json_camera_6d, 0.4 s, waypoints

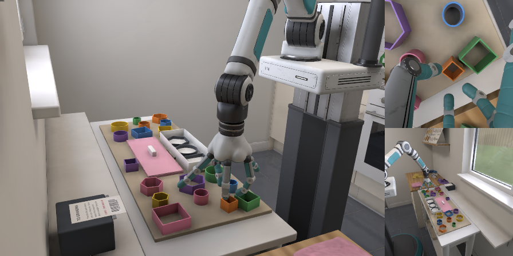R 88 150 830, -2 94 34, 42 32 -85, 45, tips 0 -30 147, 113 -36 129, 18 25 146, -18 25 146, -111 -36 131. Base. Camera 496, 2 -94 -34
{"arm": {"position": [0.088, 0.150, 0.830], "rotation": [0.909, -0.121, 0.399, 0.416, 0.320, -0.851], "gripper": 0.045, "thumb": [0.000, -0.030, 0.147], "index": [0.113, -0.036, 0.129], "middle": [0.018, 0.025, 0.146], "ring": [-0.018, 0.025, 0.146], "little": [-0.111, -0.036, 0.131]}, "base": [0.000, 0.000, 0.000]}

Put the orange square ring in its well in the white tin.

{"arm": {"position": [0.094, 0.149, 0.833], "rotation": [0.969, -0.062, 0.239, 0.245, 0.337, -0.909], "gripper": 0.045, "thumb": [0.000, -0.030, 0.147], "index": [0.112, -0.037, 0.129], "middle": [0.018, 0.025, 0.146], "ring": [-0.018, 0.025, 0.146], "little": [-0.113, -0.037, 0.129]}, "base": [0.000, 0.000, 0.000]}
